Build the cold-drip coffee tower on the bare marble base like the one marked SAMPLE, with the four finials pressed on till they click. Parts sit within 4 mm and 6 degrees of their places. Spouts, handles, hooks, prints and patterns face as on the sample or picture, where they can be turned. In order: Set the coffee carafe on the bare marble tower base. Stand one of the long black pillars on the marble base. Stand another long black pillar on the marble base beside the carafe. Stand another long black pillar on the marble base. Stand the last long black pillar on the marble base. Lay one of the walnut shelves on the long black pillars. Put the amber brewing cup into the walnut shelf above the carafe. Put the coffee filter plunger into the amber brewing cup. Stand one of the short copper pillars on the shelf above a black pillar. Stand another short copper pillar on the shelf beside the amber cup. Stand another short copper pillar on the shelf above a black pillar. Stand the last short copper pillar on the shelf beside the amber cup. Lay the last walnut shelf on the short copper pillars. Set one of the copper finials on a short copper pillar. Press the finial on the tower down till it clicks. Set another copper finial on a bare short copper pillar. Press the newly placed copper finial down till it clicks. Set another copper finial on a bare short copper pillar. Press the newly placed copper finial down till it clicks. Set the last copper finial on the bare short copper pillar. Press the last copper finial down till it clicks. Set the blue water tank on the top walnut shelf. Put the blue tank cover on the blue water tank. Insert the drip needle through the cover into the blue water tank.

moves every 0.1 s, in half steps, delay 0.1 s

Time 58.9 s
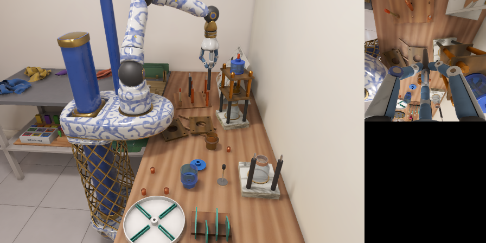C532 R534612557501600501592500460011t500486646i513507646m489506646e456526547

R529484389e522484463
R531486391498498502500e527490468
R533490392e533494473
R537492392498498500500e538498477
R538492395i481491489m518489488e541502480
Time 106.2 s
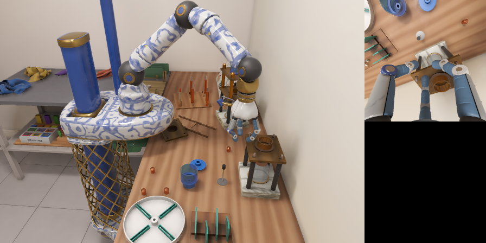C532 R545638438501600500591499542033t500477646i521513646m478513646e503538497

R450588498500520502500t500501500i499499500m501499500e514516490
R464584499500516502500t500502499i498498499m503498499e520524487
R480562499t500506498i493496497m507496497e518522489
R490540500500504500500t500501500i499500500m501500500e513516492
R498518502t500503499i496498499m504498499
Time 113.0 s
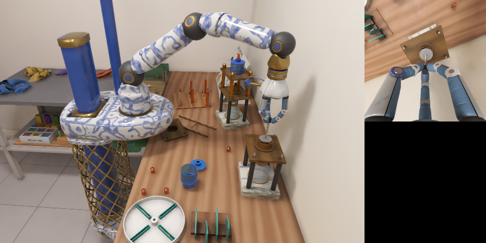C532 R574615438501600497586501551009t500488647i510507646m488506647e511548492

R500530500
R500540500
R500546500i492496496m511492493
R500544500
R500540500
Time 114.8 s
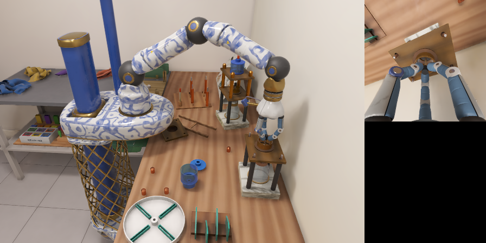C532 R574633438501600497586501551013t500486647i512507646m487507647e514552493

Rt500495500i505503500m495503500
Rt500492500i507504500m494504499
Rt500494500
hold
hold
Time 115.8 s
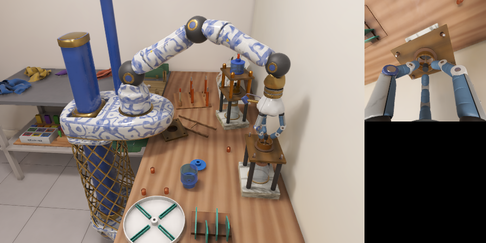C532 R573628440501600497586501551030t500476647i520512647m480512646e512549494

R457468558500504498500e463444557
R444480578500508498500
R438490588500510498500
R439496592500512498500
R441500596500514498500
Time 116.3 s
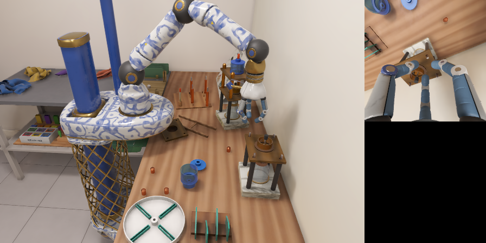C532 R557624462504600496590498544031t500476647i520512647m480512646e498533510

R444502599502514498500
R450504602502514498500e430462546
R454504600501516496500e431468542
R458506603501516496500
R458508605503516496500
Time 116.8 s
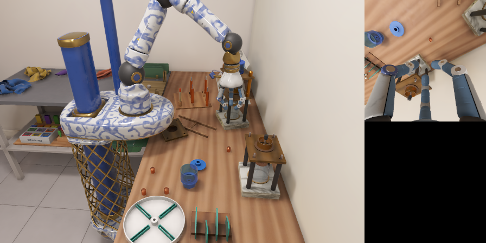C532 R544625490508600496595494531031t500476647i520512647m480512646e478522521

R464508606503516496500
R468508604503518496500
R472510607503518496500
R473512609503518496500e464496527
R477512608503516496500e471502534
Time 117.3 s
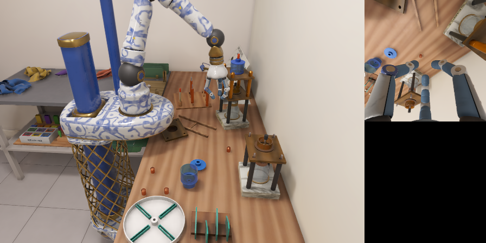C532 R537627515511599495598490517031t500476647i520512647m480512646e464519527

R481512608505516495500e474506538
R485514609505516495500e479510543
R487516611503516494500
R491516612503516496500
R495516611505516495500
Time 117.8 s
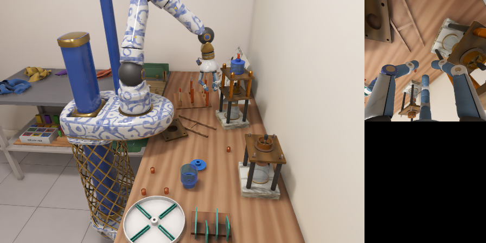C532 R533631545514599495599486501031t500476647i520512647m480512646e458522540

R497518611505516495500
R499520611505514495500e488538567
R501522609505514497500
R503524610503514496500
R506528608503512494500
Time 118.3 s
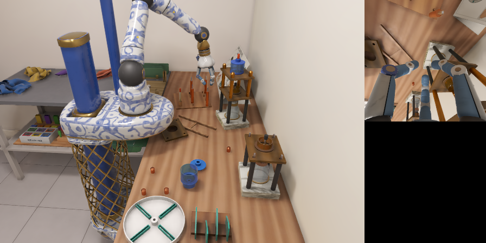C532 R533638577518598494597482485031t500476647i520512647m480512646e455533558

R504530604505510495500
R504532596505508497500
R503534583505508497500e501554549
R501530559
R499520534502502498500
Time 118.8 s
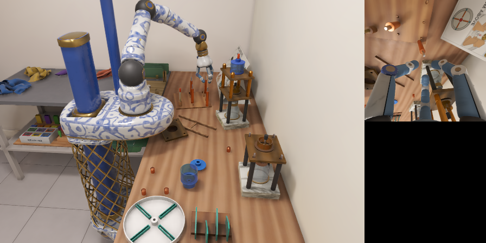C532 R533647599520598495595479478031t500476647i520512647m480512646e455547572

R500510512
hold
hold
hold
R500498500
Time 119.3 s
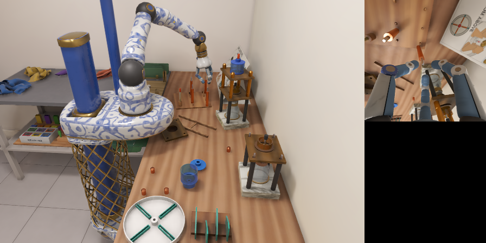C532 R533647600520598495595479478031t500476647i520512647m480512646e455548573

hold
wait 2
R501510492
R502524486
R502540488
R501552492
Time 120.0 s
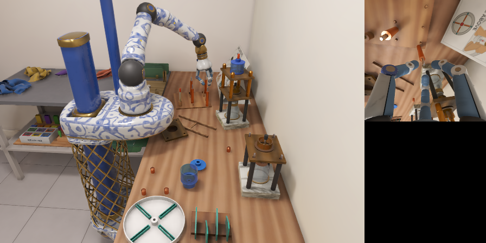C532 R533654598520598495595479478031t500476647i520512647m480512646e456550573

R501556496
R500554498
R500540498
R500528500
R500514500
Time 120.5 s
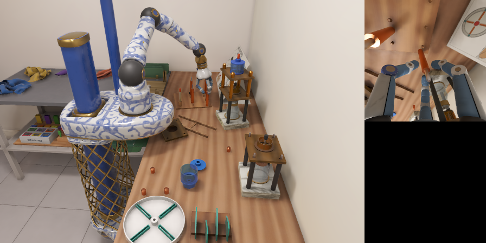C532 R533664597520598495595479478031t500476647i520512647m480512646e460555576

hold
hold
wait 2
Rt500503500i498499500m502499500
Rt500505500i496498500m504498500
Rt500505500m504498500
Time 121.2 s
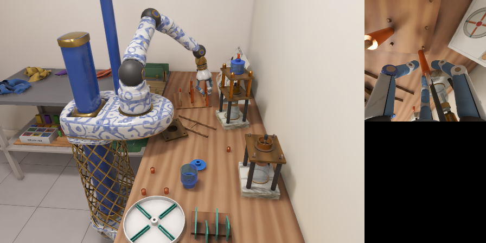C532 R533665597520598495595479478027t500479647i519511647m481511646e460555576

Rt500505500i496497500m504497500
Rt500505500i496497500m504497500
Rt500505500i496497500m504497500
Rt500505500i495498500m504498500
Rt500501499i498500499m501500499
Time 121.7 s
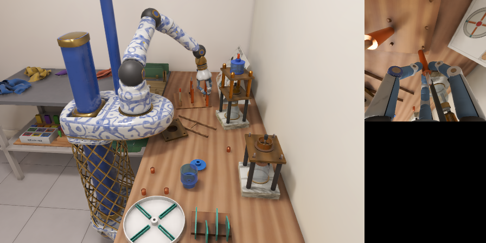C532 R533665597520598495595479478015t500485647i514508647m486508647e460555576

Rt500505497i492495495m508495496
Rt500511494i485491491m515491491
Rt500514492i481489488m519489488
Ri482490489
Rm518491489
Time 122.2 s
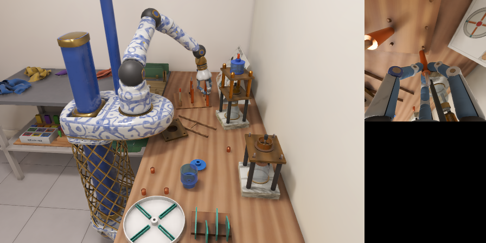C532 R533665597520598495595479478012t500487646i512507646m487507646e460555576

Rt500513493
hold
R500496500
R500486500
R498472498
R496454485
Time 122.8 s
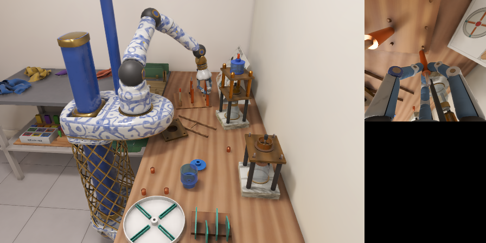C532 R533663597520598495595479478012t500487645i512507646m487507646e459554576

R497438469e479460477
R496432445500502500500
R493434424
R494438410
R495444402
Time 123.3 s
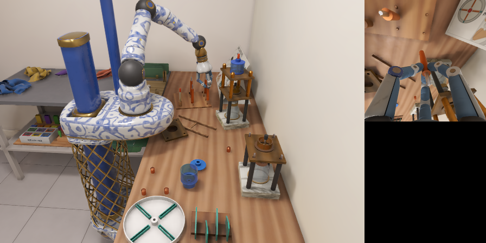C532 R532645581520598496595479477012t500487645i512507646m487507646e455539564

R497448402498502500500
R499452403
R501452399498504502500
R506454398e495464443
R507456398e497468443
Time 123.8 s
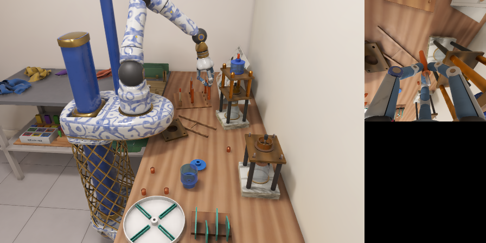C532 R532632555520598496595479476012t500487645i512507646m487507646e453525547

R509458398498502500500
R512458397
R514458395498504500500t500513494i483489489m519492489
R518460397
R520462398
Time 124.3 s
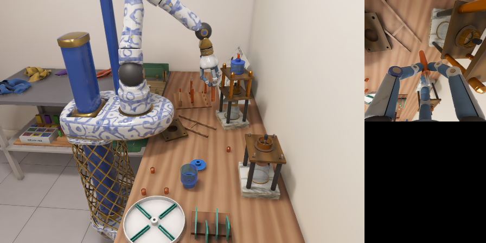C532 R535623531520598496594479474012t500487646i512507646m487507646e453517529

R524464398498502500500
R526464397498504502500e515496470
R528464397e521500483
R529466401496502499500e526502490
R532468398e537504498
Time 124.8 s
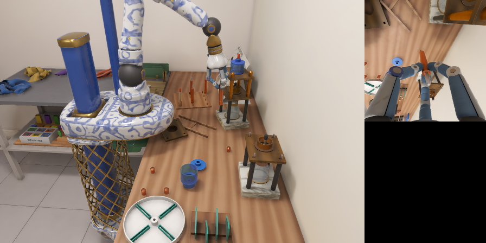C532 R541613504519598495594480473012t500487646i513507646m487508646e458516519

R536470398498502500500e548510503
R539472401e560516505
R539476403498504500500e566520502
R541478403e572524495
R543478401e575528483
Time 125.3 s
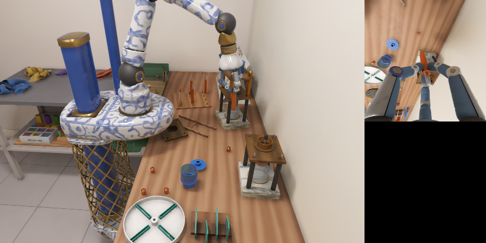C532 R551606477519598494593480471012t500487646i513507646m487508646e474521520

R545480402e579532474
R547482404498502500500
R549486404
R551490405
R553494405500502498500t500513493m518491489
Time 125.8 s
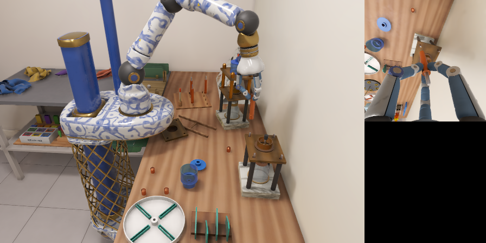C532 R565601451519598494593480470012t500487646i513507646m487508646e496531508

R555498407
R557506407498502498500
R552516411
R547530420498502498500
R539538431
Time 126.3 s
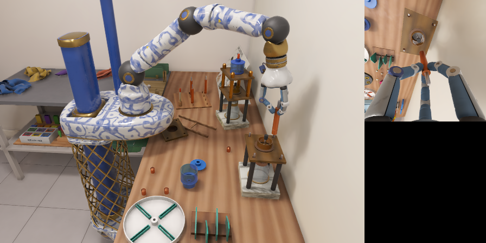C532 R579603427519598494593480468012t500487646i513507646m487507646e510549485

R525534453
R512524476
R505510491
R502502498
hold
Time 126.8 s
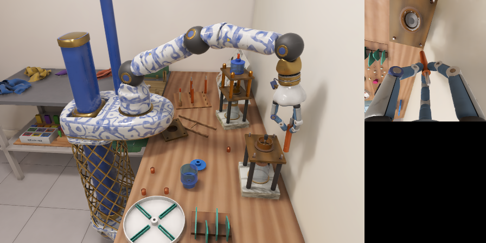C532 R584610418520598493592479468012t500487646i513507646m487507646e512557477

hold
hold
hold
R501508506502500502500
R502518512503500507500
R504526515505500509500
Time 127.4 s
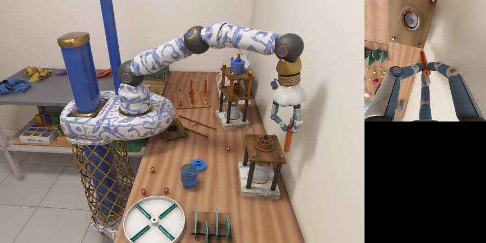C532 R584612419518598494593481467012t500487646i513507646m487507646e513558477

R504528515505500507500
R500526510503500505500
R499522504e509510509
R500520500e509510509
R500522500e505504507
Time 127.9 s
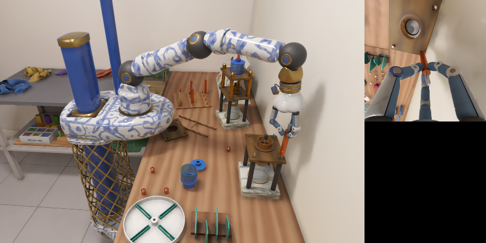C532 R584618421514599496593486467012t500487646i513507646m487507646e516562478

R500522500i482490489m517490490
R500522500
R500520500
hold
hold
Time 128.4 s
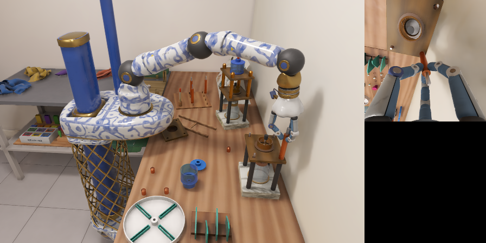C532 R584621421514599496593485467012t500487646i512507646m487507645e516562479

hold
Rt500507497i491494495m509495496
Rt500501500i499500500m501500500
Rt500499500i501500500m499500500
Rt500498500i501501500m499500500
Rt500498499i501501499m499500499
Rt500498499i502501499m498501499
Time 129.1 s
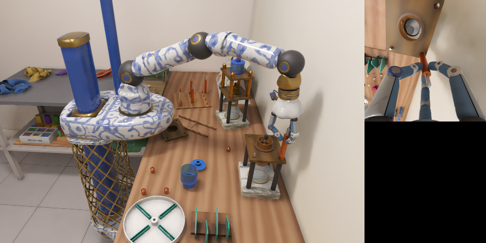C532 R584622421514599496593486467017t500485646i514508646m485509646e516562479

Rt500492500i506504500m493504500
hold
Rm496502501
Rt500498501
hold
hold
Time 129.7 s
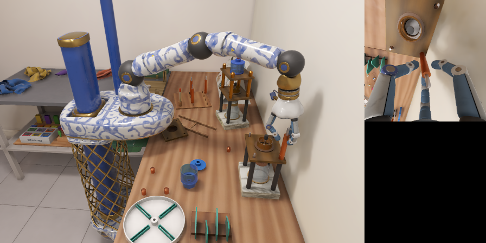C532 R584622421514599496593486467031t500476647i520512646m479512646e516562479

R500486500
R500470500
R500444500
R499426504
R493420521
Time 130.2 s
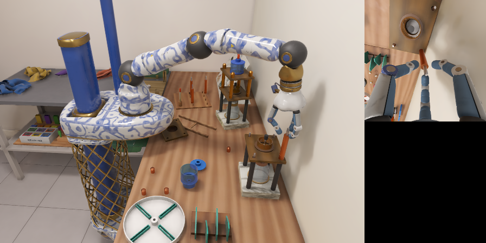C532 R584611421514599496593486467031t500476647i520512646m479512646e514561476

R484426540
R473440569500502500500
R466458590500504502500e476424606
R460474601502504502500e467430608
R460486603502504502500e457438599
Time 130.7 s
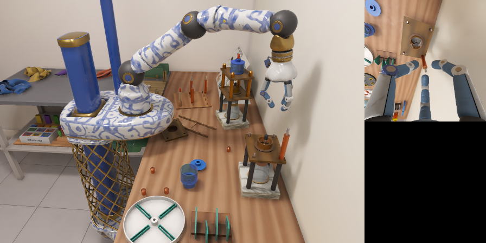C532 R577597441514599496593486465031t500476647i520512646m479512646e508543496

R458494603502506502500e450444591
R458500605502506502500
R459504607501506504500
R460506605501506504500
R460508603501506504500
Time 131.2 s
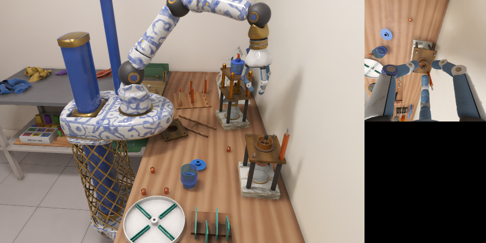C532 R566598469512599496591487461031t500476647i520512646m479512646e492529518

R460512603503506505500
R462514603e441478542
R462514601502506502500e441482540
R462516605502506502500
R462518603503506505500
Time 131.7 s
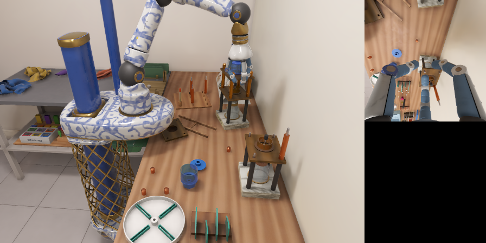C532 R555602497510599497589490456031t500476647i520512646m479512646e475523528

R462520603503506505500
R462522603504506503500
R460522603502506502500e458496526
R460524603501506504500e463502531
R462526603503506505500e469504530
